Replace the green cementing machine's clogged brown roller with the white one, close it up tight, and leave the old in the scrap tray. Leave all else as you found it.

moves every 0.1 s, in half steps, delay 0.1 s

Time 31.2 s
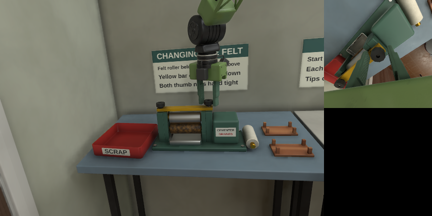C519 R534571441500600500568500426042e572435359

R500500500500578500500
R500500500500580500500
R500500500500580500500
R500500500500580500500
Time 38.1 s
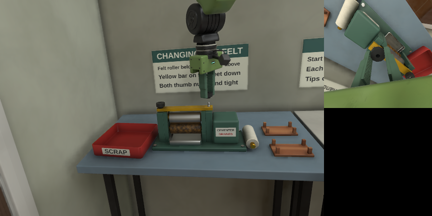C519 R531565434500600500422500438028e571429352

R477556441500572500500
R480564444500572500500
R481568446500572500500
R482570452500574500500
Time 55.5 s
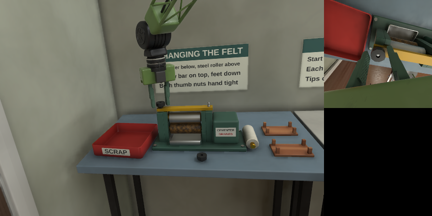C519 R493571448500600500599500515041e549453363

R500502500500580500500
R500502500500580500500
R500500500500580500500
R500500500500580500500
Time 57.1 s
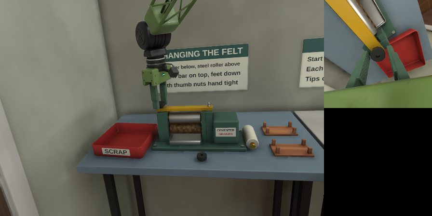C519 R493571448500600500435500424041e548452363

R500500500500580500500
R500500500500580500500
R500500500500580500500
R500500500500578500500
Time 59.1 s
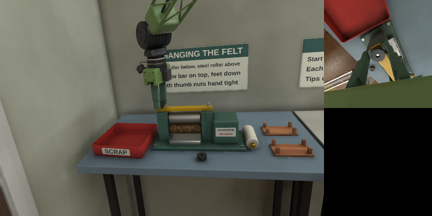C519 R493571448500600500556500583041e549452363

R500498500500520500500
hold
hold
hold
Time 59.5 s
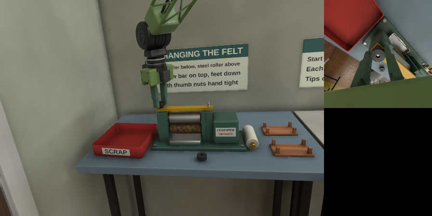C519 R493571448500600500568500573030e548452363

hold
R500500500500466500500
R500500500500432500500
R500498500500420500500
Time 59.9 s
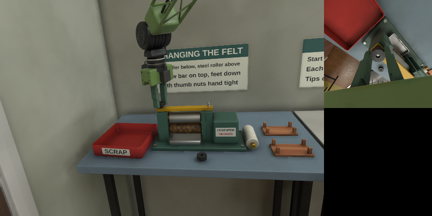C519 R493571448500600500555500584030e549452363

R500498500500418500500
R500498500500418500500
R500498500500420500500
R500500500500420500500
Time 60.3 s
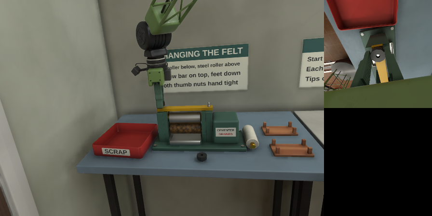C519 R493571448500600500496500600030e549452363

R500500500500420500500
R500500500500420500500
R500500500500420500500
R500500500500418500500
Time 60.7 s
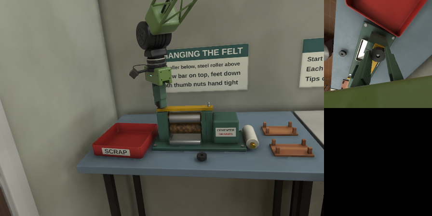C519 R493571448500600500440500580030e549452363

R500500500500418500500
R500500500500420500500
R500500500500420500500
R500500500502420499500
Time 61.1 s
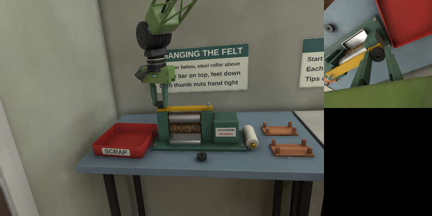C519 R493571448500600500405500530030e549452363

R500500500502420499500
R500498500500420500500
R500498500500420500500
R500498500500420500500
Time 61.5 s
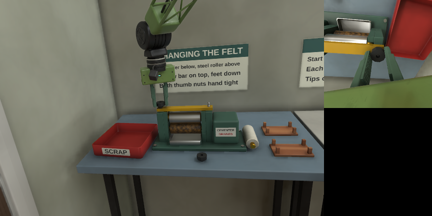C519 R493571448500600500405500470030e549452363

R500498500500418500500
R500498500500418500500
R500498500500420500500
R500498500500420500500
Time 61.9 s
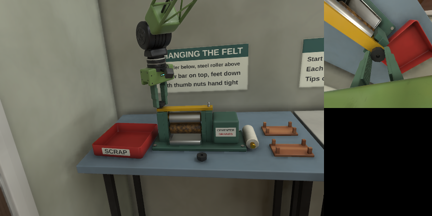C519 R493571448500600500439500421030e549452363

R500498500500420500500
R500498500500420500500
R500498500500420500500
R500500500502420499500
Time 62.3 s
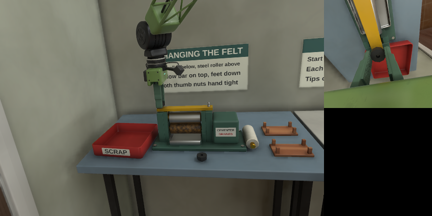C519 R493571448500600500496500400030e549452363

R500500500502420499500
R500500500500418500500
R500500500500418500500
R500498500500420500500
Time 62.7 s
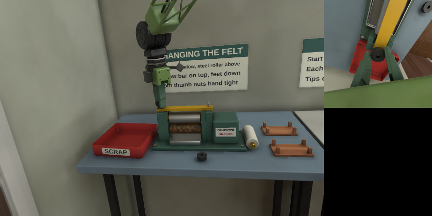C519 R493571448500600500554500416030e549452363

R500498500500420500500
R500498500500420500500
R500498500500420500500
R500498500500420500500
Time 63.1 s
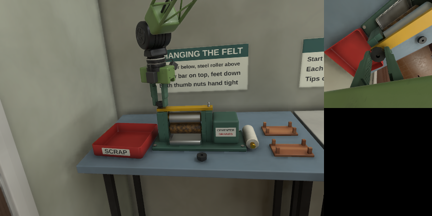C519 R493571448500600500592500462030e549452363

R500498500500420500500
R500500500500420500500
R500502500500428500512
R500500500500460500500
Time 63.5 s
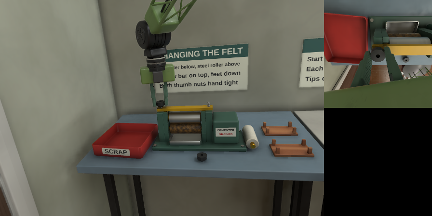C519 R493571448500600500598500521030e548452363

R500500500500488500500
hold
hold
hold
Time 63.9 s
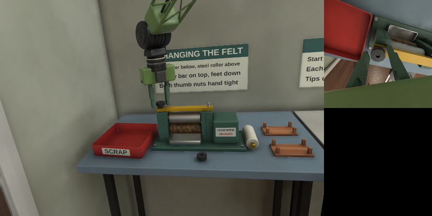C519 R493571448500600500595500532042e548452363

R500500500500534500500
R500500500500568500500
R500498500500582500500
R500498500500582500500
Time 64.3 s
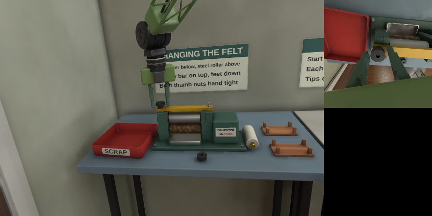C519 R493571448500600500600500500042e549452363

R500500500500580500500
R500500500500580500500
R500500500500582500500
R500500500500582500500
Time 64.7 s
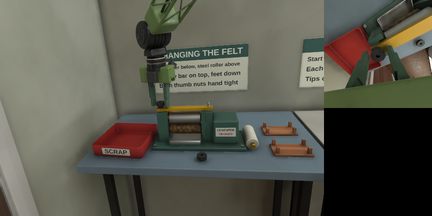C519 R493570448500600500581500442042e549452363

R500500500500580500500
R500500500500580500500
R500500500500580500500
R500500500500582500500
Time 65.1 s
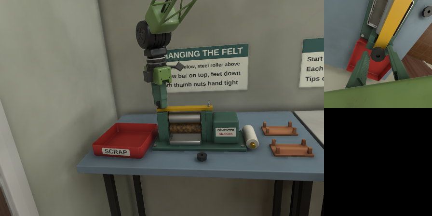C519 R493570448500600500533500406042e549452363

R500500500500582500500
R500500500500580500500
R500500500500580500500
R500500500500580500500
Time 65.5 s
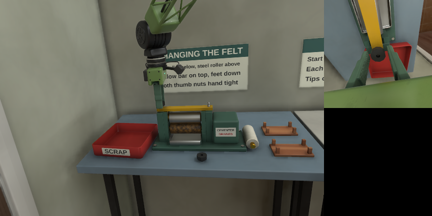C519 R493571448500600500472500404042e549452363

R500500500500582500500
R500500500500582500500
R500500500500580500500
R500500500500580500500
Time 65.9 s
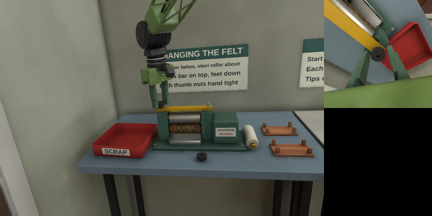C519 R493570448500600500422500438042e549452363

R500500500500580500500
R500500500500582500500
R500500500500582500500
R500500500500580500500
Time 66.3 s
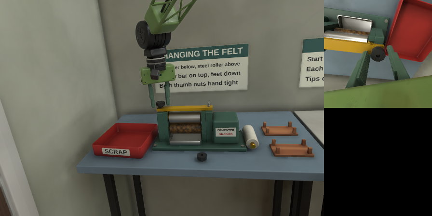C519 R493570448500600500400500495042e548452363

R500500500500580500500
R500500500500576500477
R500500500500552500500
R500500500501524502500
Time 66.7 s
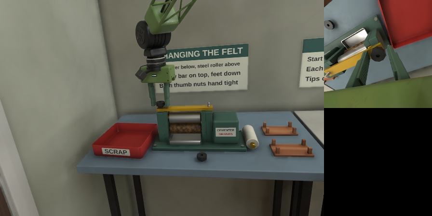C519 R493571448500600500413500550040e548452363

hold
R500500500500502500500
hold
hold
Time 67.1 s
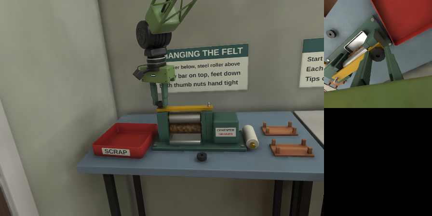C519 R493571448500600500417500555030e549452363

hold
hold
R500500500500466500500
R500498500500432500500
R500498500500420500500
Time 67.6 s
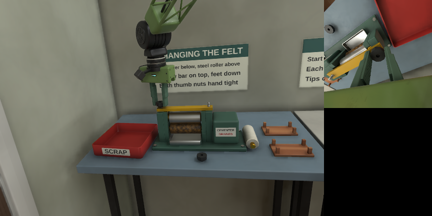C519 R493570448500600500405500533030e549452363

R500498500500420500500
R500498500500420500500
R500498500500420500500
R500498500500420500500
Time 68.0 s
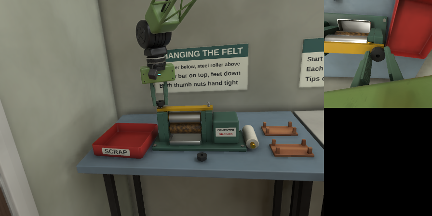C519 R493570448500600500404500472030e549452363

R500498500500420500500
R500498500500420500500
R500500500500420500500
R500500500500420500500
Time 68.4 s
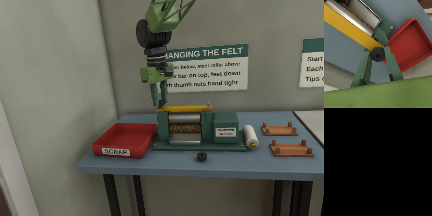C519 R493570448500600500437500422030e549452363

R500500500502420499500
R500500500502420499500
R500500500500420500500
R500500500500420500500
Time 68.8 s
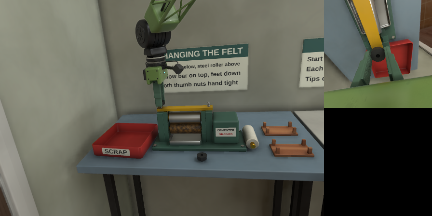C519 R493570448500600500493500400030e549452363

R500500500500420500500
R500500500500420500500
R500500500500420500500
R500500500500420500500
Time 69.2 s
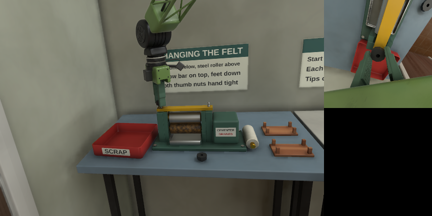C519 R493570448500600500551500414030e549452363

R500500500500420500500
R500500500500420500500
R500498500500436500500
R500500500500468500500
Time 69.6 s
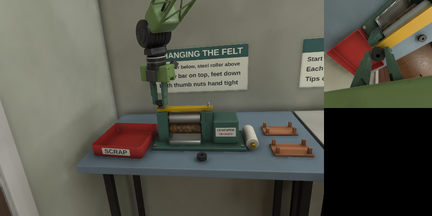C519 R493570448500600500589500455030e549452363

R500500500
hold
hold
R500484500
R499470498500502500500
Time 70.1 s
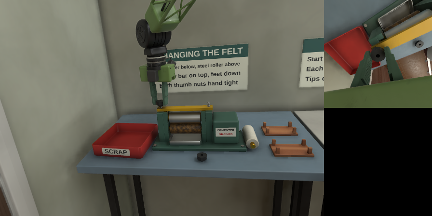C519 R493569448500600500591500458030e549451362

R501462490500516500500
R501468478500534500500
R500490462500552500500
R501514452500566500500
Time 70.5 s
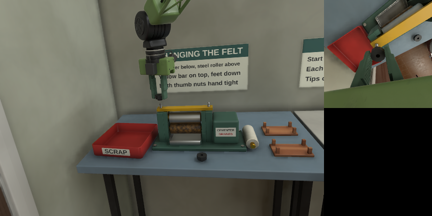C519 R493562445499600500582501442030e550446358

R501534452499572498500
R502536454499574498500
R500540458500574500500
R500542458500574500500
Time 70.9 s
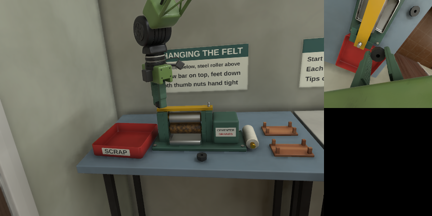C519 R493570435500600500540500408030e548443354

R501544460500574500500
R500546462500576500500
R501548464500576500500
R500550467500574500500
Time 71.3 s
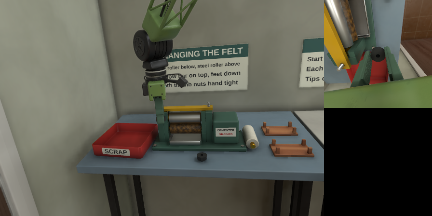C519 R493579426500600500484500401030e546444353

R500552469498574501500
R500552474498574501500
R499556479500574500500
R499560484500568500500
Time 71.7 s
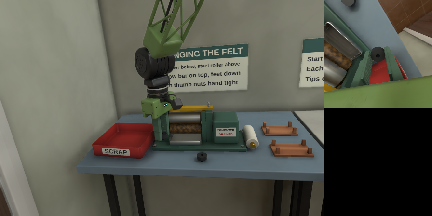C519 R493591420500600500434500425030e542447354

R501558490500546500500
R501548497500520500500
R500534500500506500500
R500524500
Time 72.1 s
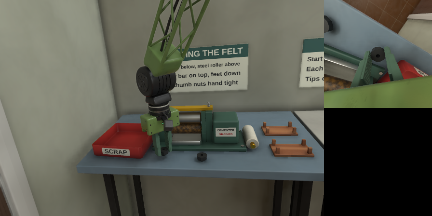C519 R493603418500600500415500447030e539453357

R502510499
hold
hold
R500500500500500500513
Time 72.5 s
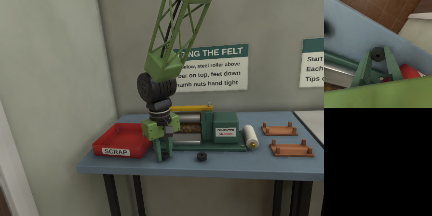C519 R493605418500600500415500447030e539454358

hold
hold
hold
hold
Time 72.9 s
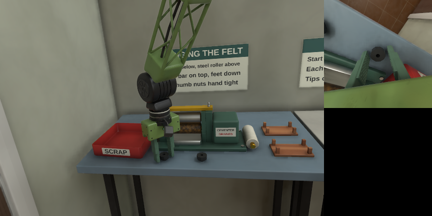C519 R493605418500600500415500447043e539454358

hold
R500484500
R499468503501504502500
R501448506501526509500
R502440511501550516500
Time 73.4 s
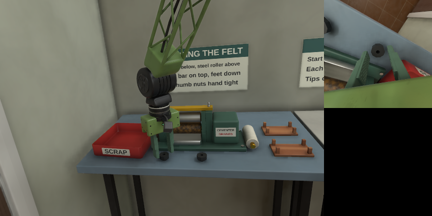C519 R493598418497600501411498455043e542450356

R506440517498564520500
R507446522496572524500
R510452527493574526500
R511450529488572526500
